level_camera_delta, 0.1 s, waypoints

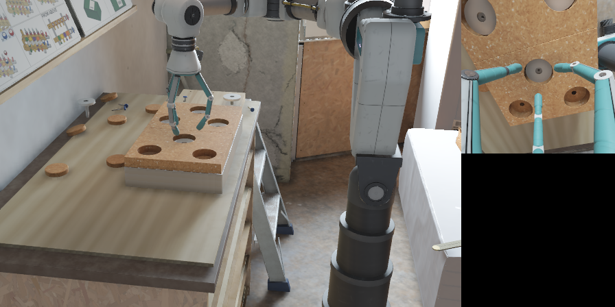R -114 567 1365, -2 100 -3, 59 -1 -81, 64, tips 0 -39 200, 33 19 199, -33 20 199. Base. Camera 690, 1 43 90, 100 -1 0

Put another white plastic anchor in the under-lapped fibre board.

R499499495500499500499t500500500i500500500m499500500 B499467500
